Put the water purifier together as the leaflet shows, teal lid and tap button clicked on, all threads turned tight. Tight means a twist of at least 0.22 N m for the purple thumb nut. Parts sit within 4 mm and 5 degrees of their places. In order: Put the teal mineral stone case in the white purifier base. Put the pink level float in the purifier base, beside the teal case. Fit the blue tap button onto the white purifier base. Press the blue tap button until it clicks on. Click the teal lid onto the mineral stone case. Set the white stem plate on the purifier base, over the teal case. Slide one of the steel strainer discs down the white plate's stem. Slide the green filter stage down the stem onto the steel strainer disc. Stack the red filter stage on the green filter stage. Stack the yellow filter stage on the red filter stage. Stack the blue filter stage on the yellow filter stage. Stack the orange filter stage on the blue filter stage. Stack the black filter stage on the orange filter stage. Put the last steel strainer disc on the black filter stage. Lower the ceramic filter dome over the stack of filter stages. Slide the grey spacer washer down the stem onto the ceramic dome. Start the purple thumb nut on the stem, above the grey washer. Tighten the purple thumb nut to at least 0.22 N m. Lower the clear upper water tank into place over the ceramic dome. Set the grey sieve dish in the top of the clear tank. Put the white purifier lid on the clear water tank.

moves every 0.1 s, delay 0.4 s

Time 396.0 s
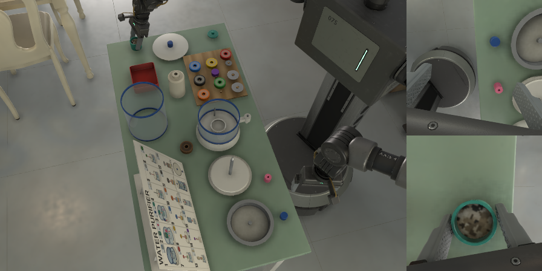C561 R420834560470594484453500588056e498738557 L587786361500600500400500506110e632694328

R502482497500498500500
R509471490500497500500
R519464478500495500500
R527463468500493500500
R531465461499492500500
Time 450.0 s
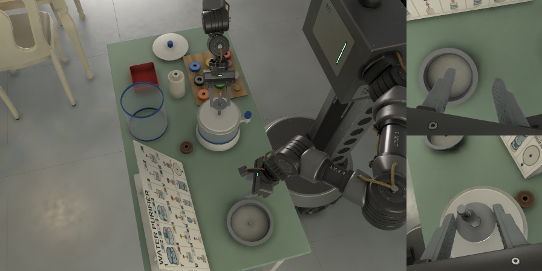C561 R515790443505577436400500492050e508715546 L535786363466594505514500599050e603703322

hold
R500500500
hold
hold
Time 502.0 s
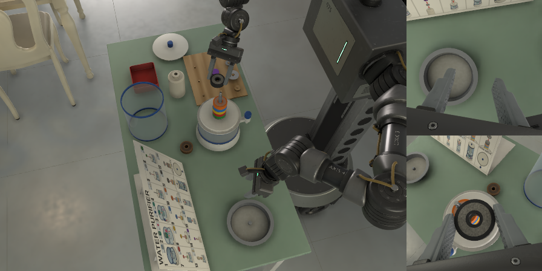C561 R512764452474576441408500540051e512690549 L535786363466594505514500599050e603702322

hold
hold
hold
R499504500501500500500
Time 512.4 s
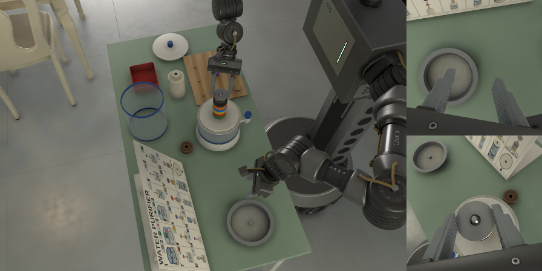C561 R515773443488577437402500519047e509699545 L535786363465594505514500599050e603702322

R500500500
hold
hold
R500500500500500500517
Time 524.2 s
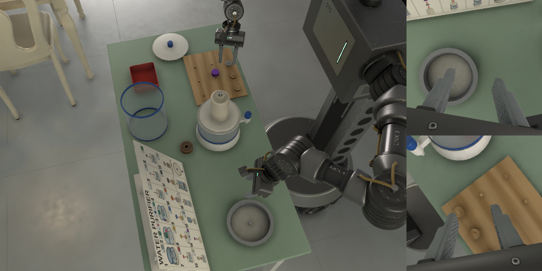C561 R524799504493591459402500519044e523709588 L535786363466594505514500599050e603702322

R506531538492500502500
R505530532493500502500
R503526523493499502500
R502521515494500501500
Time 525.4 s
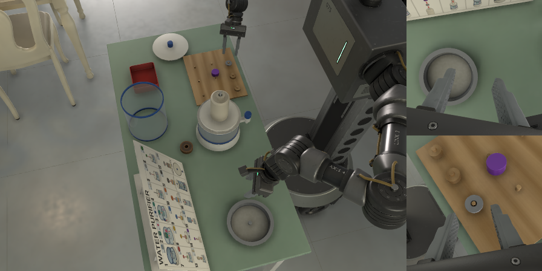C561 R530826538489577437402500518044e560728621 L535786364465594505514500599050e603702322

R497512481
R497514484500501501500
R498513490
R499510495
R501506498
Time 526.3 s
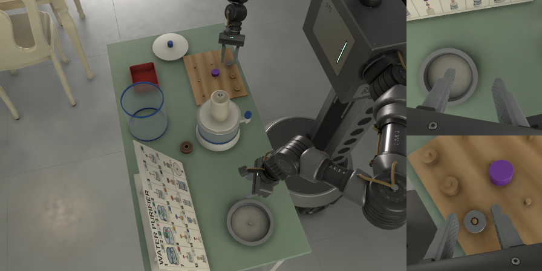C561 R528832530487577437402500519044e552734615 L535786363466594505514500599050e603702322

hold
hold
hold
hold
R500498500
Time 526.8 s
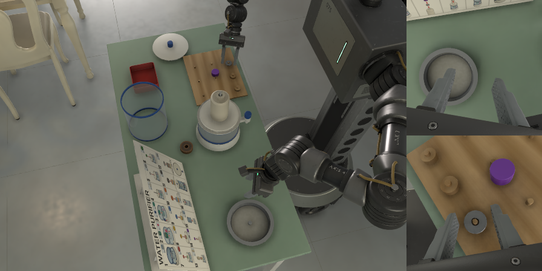C561 R528833530487577437402500519041e552734615 L535786363465594505514500599050e603702322

R500489499
R499477496
R498465486
R496458475
R495456465
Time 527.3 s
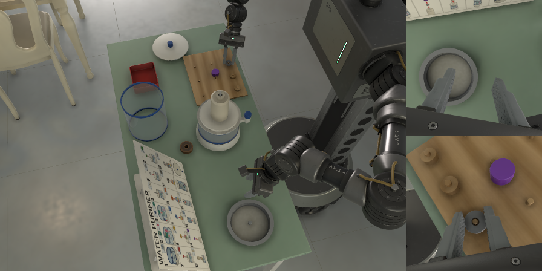C561 R528833530487577437402500519027e552734615 L535786363465594505514500599050e603702322

R493457459e475488485
R493460456e468488479
R493462455e464487473
R493463454e462486467
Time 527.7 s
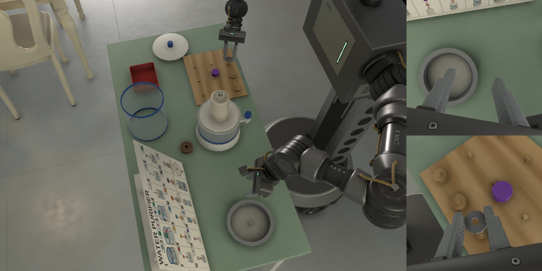C561 R528823526487577437402499519027e553730616 L535786364465594505514500599050e603702322

R493464453e460482463
R493466452
R493466451
R493466451
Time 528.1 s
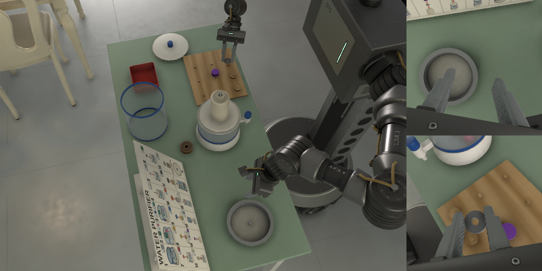C561 R525804508487577437402500519027e541725608 L535786363466594505514500599050e603702322

R492467450
R492469450e475470447
R492469449e479469445
R493470450e485471448
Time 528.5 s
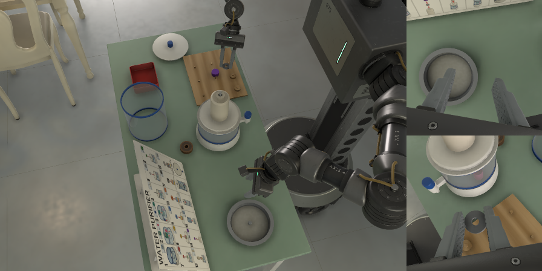C561 R521790488487577437402500519027e525717592 L535786364466594505514500599050e603702322

R493472451e489476451
R493477455e493480455
R494481461e496483461
R496489470
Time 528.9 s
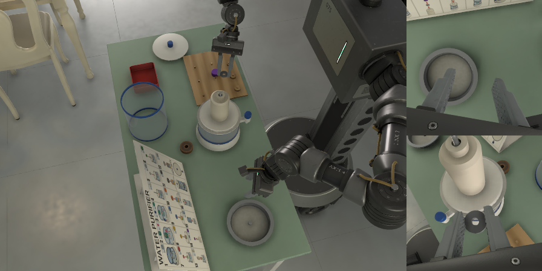C561 R518777468487577437402500519027e514705570 L535786363466594505514500599050e603702322

R496495478
R498499489
R499500497
hold
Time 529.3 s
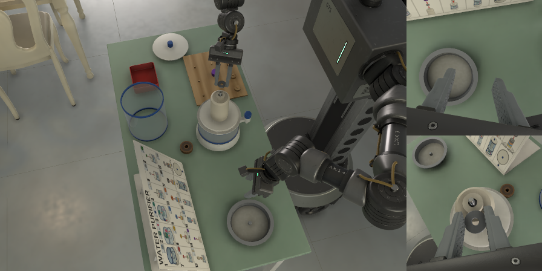C561 R515767449488577437402500519027e511696551 L535786363465594505514500599050e603702322

hold
hold
R500501500
R500504500
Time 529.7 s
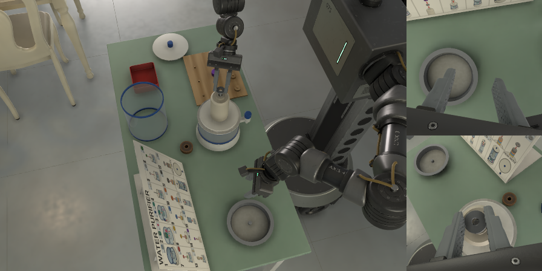C561 R514766443487577437402500519027e510696545 L535786363466594505514500599050e603702322

R501506500
R501506500
R501505500
R500506500
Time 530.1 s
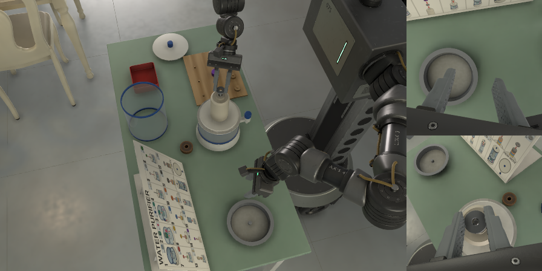C561 R514766443487577437402500519027e510696546 L535786363465594505514500599050e603702322

R500506500
R500506500500500499500
R500506500
hold
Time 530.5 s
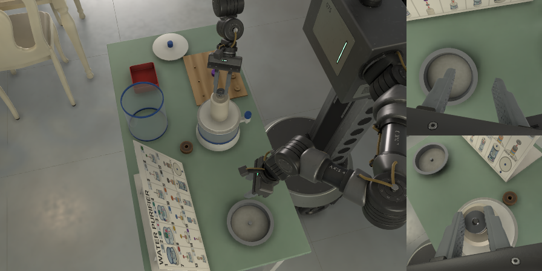C561 R515768443487577437402500519027e510698545 L535786363465594505514500599050e603702322

hold
hold
R501500500500500500515
hold
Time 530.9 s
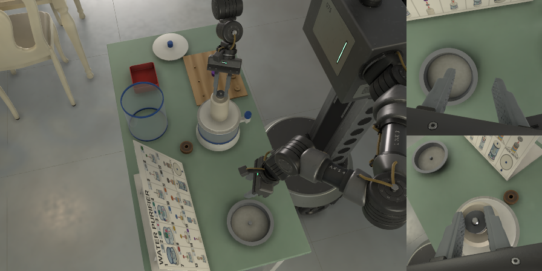C561 R515771443488577437402500519027e509700545 L535786363466594505514500599050e603702322

hold
R500500501
R500499501
R501494507501499501500
R502489515502497501500
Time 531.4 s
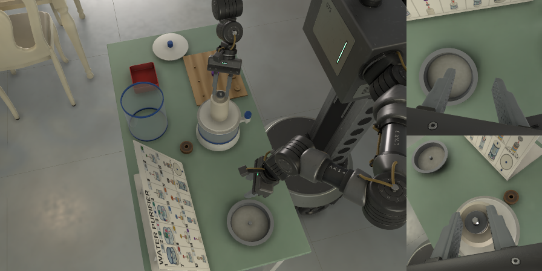C561 R515771443488577437402500519041e509700545 L535786363465594505514500599050e603702322

R503496528506493502500
R502509538510489502506e505490521
R501522545512486503500e504497524
R499529547512486503500e504502522
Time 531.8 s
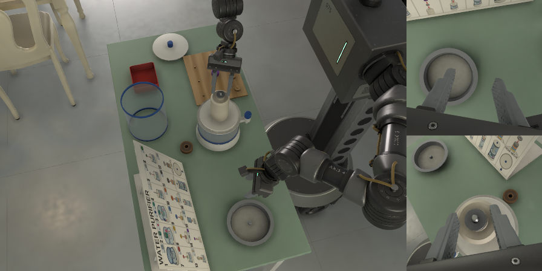C561 R515770445488577438402500518042e509699546 L535786363466594505514500599050e603702322

R499535549513486502500
R499535548512487502500
R499537547512487503500
R499538546511488503500
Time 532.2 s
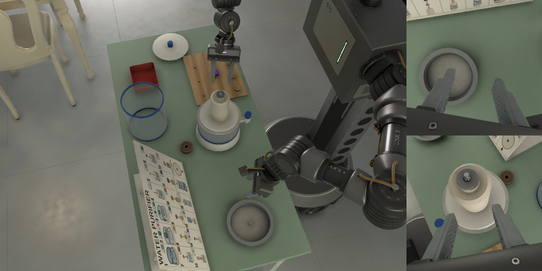C561 R516774460494585447400495502048e511696554 L535786363465594505514500599050e603702322

R498538544511488503500
R498538544511488502500e501512510
R498539544512488502500e500512506
R498539544512488503500e501514506 Le499503500
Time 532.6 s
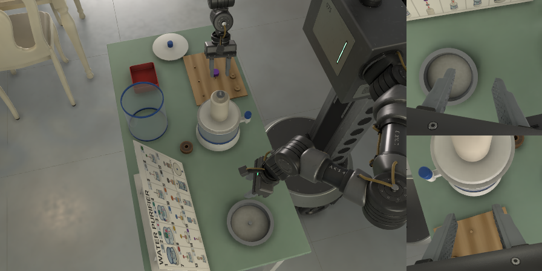C561 R515789480500592461402492482048e513700563 L535786363465594505514500599050e603702322

R497540543511487503500e501518506
R497540542511487503500e501524506
R497536537511488503500e500525504
R498532532511489503500
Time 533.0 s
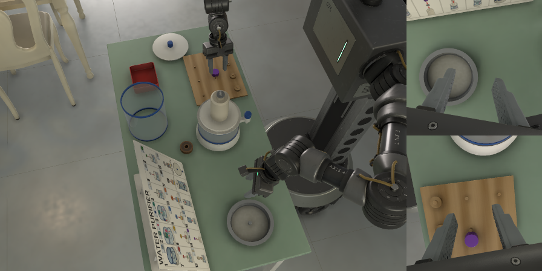C561 R514805498502597476407494465048e513706567 L535786363465594505514500599050e603701322

R498525522509491502500
R499517513507492502500e498513493
R500509505
R500503502
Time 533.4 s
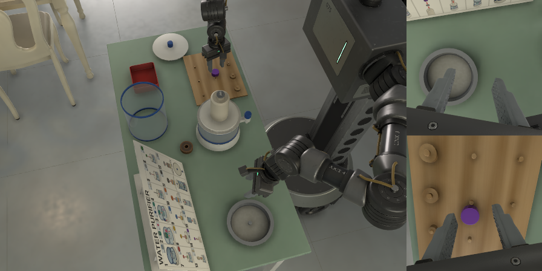C561 R513820514501600491415497448048e514715570 L535786364465594505514500599050e603702322

hold
hold
hold
R500511499501500500500
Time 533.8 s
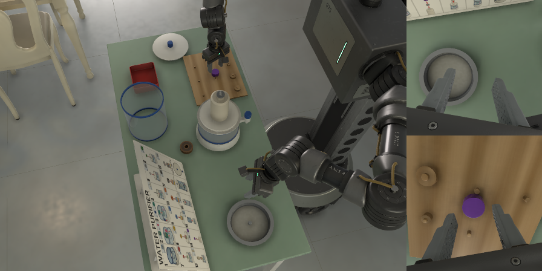C561 R513827519500600499420500440048e513720568 L535786363466594505514500599050e603703322

R501521500
R501524500
R500518500
R500510500
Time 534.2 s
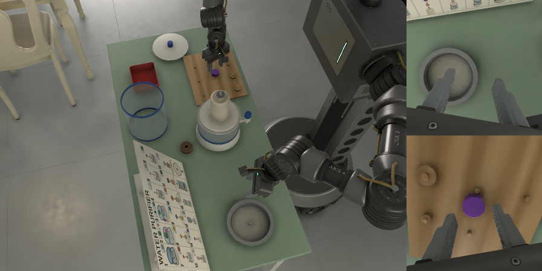C561 R513827519500600499420499440048e513720568 L535786363465594505514500599050e603703322

hold
hold
R500499499500500500473
hold
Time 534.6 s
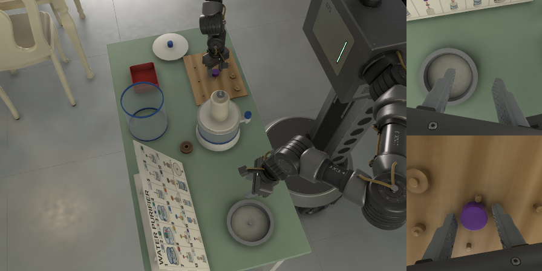C561 R513836519500600500420500440048e513727566 L535786364466594505514500599050e603703322

R500500500
hold
hold
hold
R501499500
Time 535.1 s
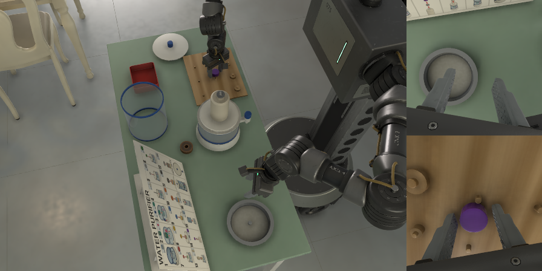C561 R513836519500600500420500440043e513727566 L535786363465594505514500599050e603703322

R501492500500499500500
R500484499500496500500
R500479496500490500500
R500478492500485500500
R500477487500482500500
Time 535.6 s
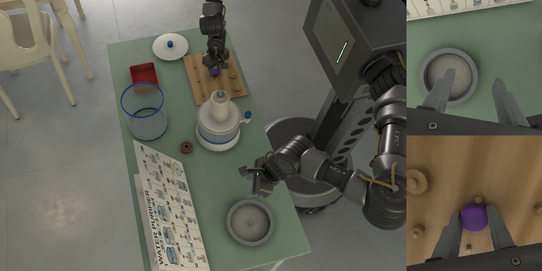C561 R513836519500600500420500440033e513727566 L535786363465594505514500599050e603703322

R500476483501480500500e494480484
R501475481501479500500e494479479
R501475480500480500500e495477480
R501475479500480499500e497479481
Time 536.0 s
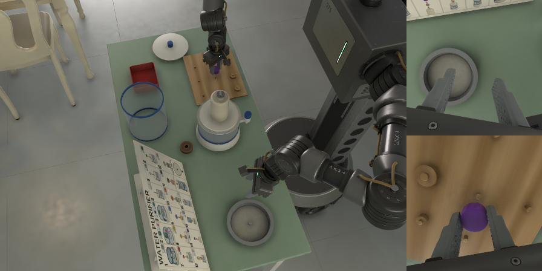C561 R513828517500600500428500431033e512722566 L535786364465594505514500599050e603703322

R500476478500480499500e497481480
R501477477500480500500e498483479
R500474476500480500500e499479478
R502476476500480500500
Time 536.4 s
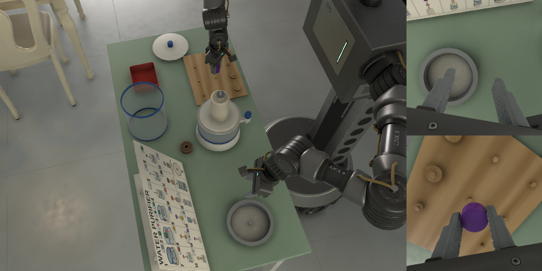C561 R513818510499600501450500413033e510713559 L535786363466594505514500599050e603702322

R501475476500480500500
R501476475500480500500
R500476475500480499500
R500477475500481499500
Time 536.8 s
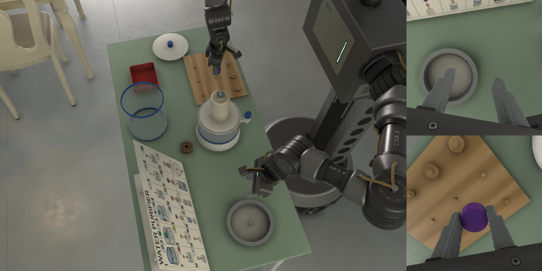C561 R514808500500600501477501403033e509705551 L535786363466594505514500599050e603703322

R501477475500480500500
R501477475500480500500
R501477474500480500500
R501477475500480500500e506480478
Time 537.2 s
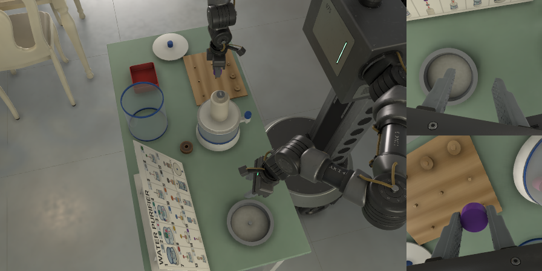C561 R514798490500600501505501400033e510698542 L535786363465594505514500599050e603703322

R501478475500480500500e507480478
R500479475499480500500e508482479
R500480475499480500500
R500480475500480500500
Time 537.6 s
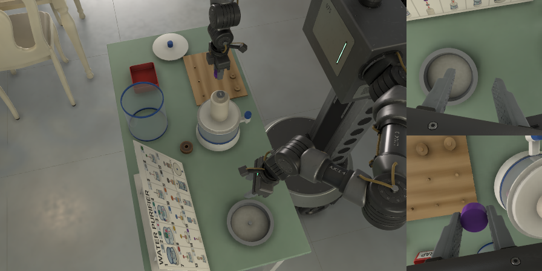C561 R514789480500600501533501406033e511690533 L535786363466594505514500599050e603703322

R501480476500481500500
R501481476500480500500
R501482476500480500500
R501484476500480500500
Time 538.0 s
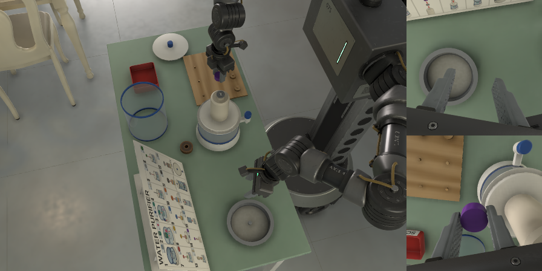C561 R514780470500600500558500419033e514683525 L535786363466594505514500599050e603703322

R501485477500480500500
R501486479500480500500
R501488480500480500500
R500490482500480500500
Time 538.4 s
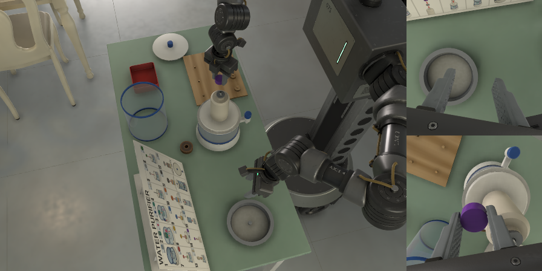C561 R515773460500600501579501438033e518677516 L535786363465594505514500599050e603703322

R500493484500481500500
R500497487500483500500
R500501491499486500500
R500503495499489500500
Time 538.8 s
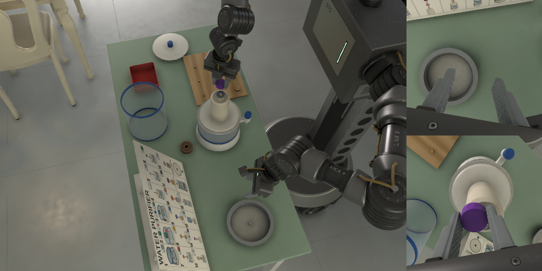C561 R515767451500600501593501463033e523673508 L535786363465594505514500599050e603703322

R500504498500492500500
hold
hold
R500500500500500500500
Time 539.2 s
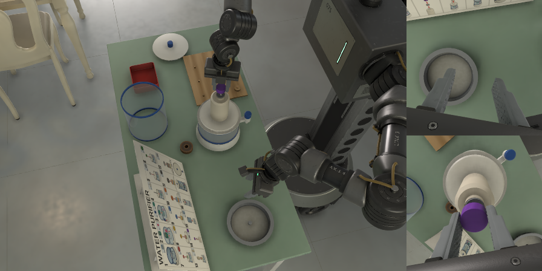C561 R515765445499600501599501487033e526672503 L535786363465594505514500599050e603703322

hold
hold
R500501501
R500503501
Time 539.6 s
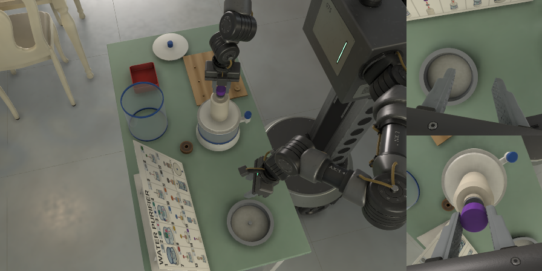C561 R515766444499600501600501494033e526673502 L535786363465594505514500599050e603703322

R500505501
R500506501499500499500
R500506502
R500507501
R500507500
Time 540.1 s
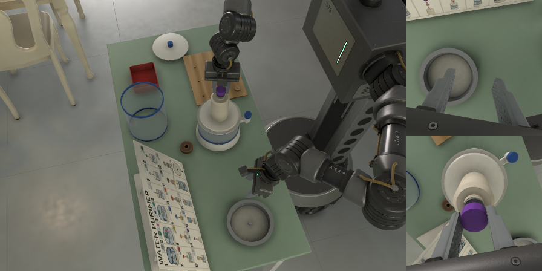C561 R515767445500600501600501494033e526673502 L535786363465594505514500599050e603703322

R500506500
R500505500
R500500500
hold
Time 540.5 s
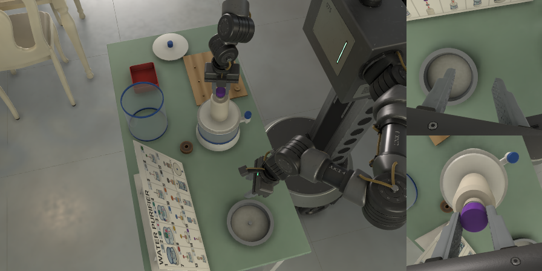C561 R515770445500600500600500494033e524675503 L535786364465594505514500599050e603703322

hold
hold
hold
hold
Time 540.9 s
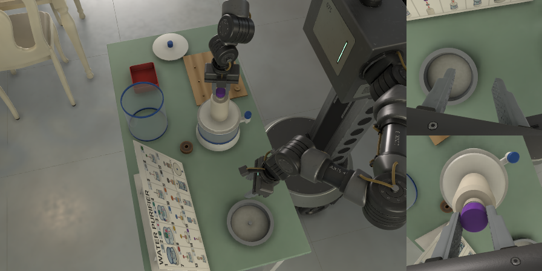C561 R515770445500600500600500494033e524675502 L535786363465594505514500599050e603703322

R500500500500521500500
R500501500500543500500
R500501500500554500500
R500502500500554500500
R500502500500554500500
R500502500500554500500
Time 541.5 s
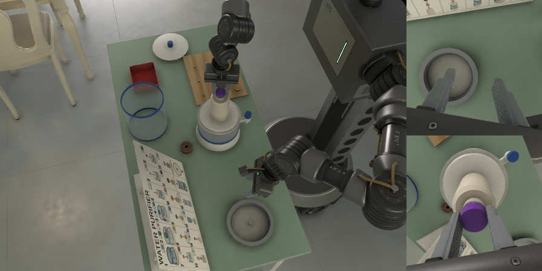C561 R515770445500600500599500485033e524676503 L535786363465594505514500599050e603703322

R500502500500555499500e499503499
R500502500500555499500
R500502500500554500500e502497498
R500502500500555500500
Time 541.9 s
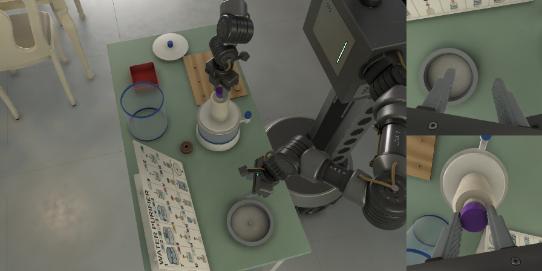C561 R515770445500600500561500421033e521681504 L535786363465594505514500599050e603703322

R500502500500555499500e500500499
R500502500500555499500e500501499
R500502500500555500500e501499499
R500502500500555500500e500501499
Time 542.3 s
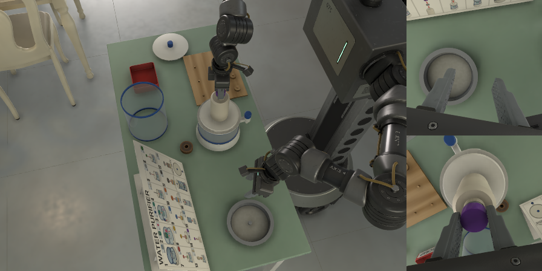C561 R515770445500600500489500401033e520682504 L535786363465594505514500599050e603703322

R500502500500554499500e499502500
R500502500500555499500e500501499
R500502500500554500500e499503499
R500502500500554499500e500500499
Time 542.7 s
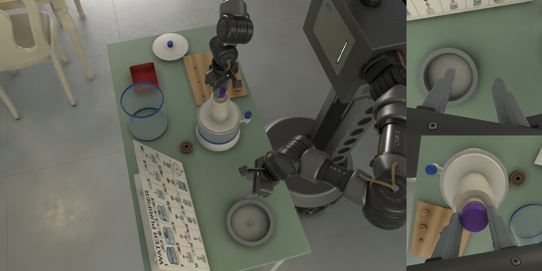C561 R515770445500600500423500437033e520682504 L535786364465594505514500599050e603703322

R500502500500555499500
R500502500500552499500
R500502500500534499500
hold
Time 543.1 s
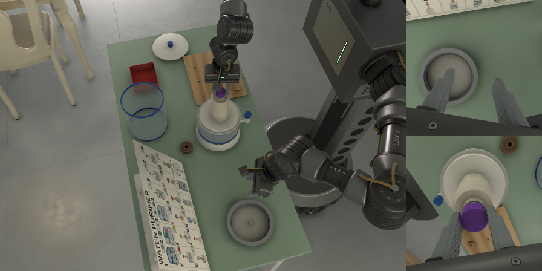C561 R515770445500600500400500508033e520682504 L535786364465594505514500599050e603703322

hold
hold
R500500500500500500500
hold
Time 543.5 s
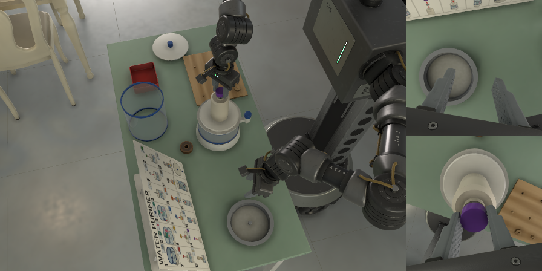C561 R515770445500600500426500567033e519684504 L535786363465594505514500599050e603703322

hold
hold
R500500500500500500513
R500501500
R500501500500499499500e502496500
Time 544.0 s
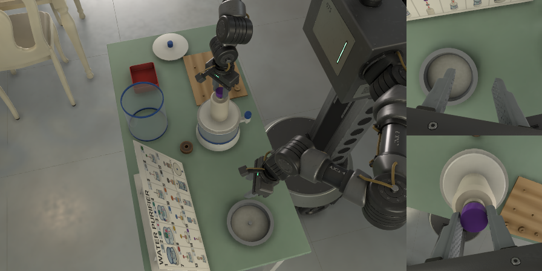C561 R515770445500600500428500569033e519684504 L535786363465594505514500599050e603703322

hold
R501500501500491500500e503492499
R501500501500470500500
R500500500500451500500
R500500500500443500500
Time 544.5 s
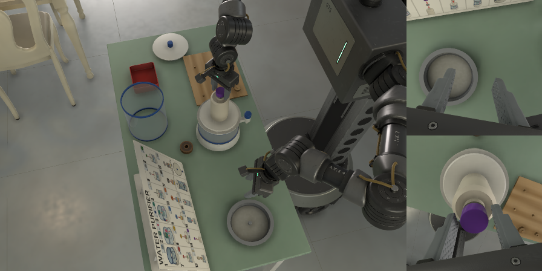C561 R515771445500600500428500569046e519684504 L535786363466594505514500599050e603703322

R500500500499442500500
R500500500499440500500
R500500500500441500500e509486496
R501500500500441500500
